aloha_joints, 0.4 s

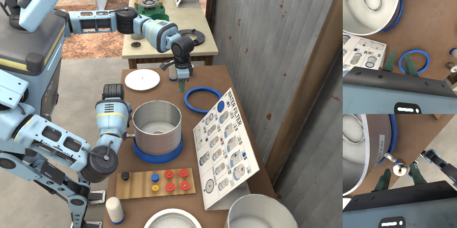R joints 73 16 -81 113 -126 101 131, 332 -10 115, 0 0 -100, -66 -75 -1, 52. L joints 108 19 -93 65 88 -85 49, 607 130 222, 0 1 -100, -5 100 1, 26. Torso joints 446. Base. Camera 517 -806 962, 3 72 -69, 100 -5 -1
[1.883, 0.323, -1.616, 1.129, 1.535, -1.490, 0.863, 0.23, 1.273, 0.281, -1.409, 1.975, -2.199, 1.763, 2.292, 0.47, 0.446, 0.000, 0.000, 0.000]

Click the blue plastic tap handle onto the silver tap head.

[1.883, 0.323, -1.616, 1.129, 1.535, -1.490, 0.863, 0.23, 1.302, 0.280, -1.409, 1.992, -2.167, 1.773, 2.311, 0.47, 0.446, 0.000, 0.000, 0.000]
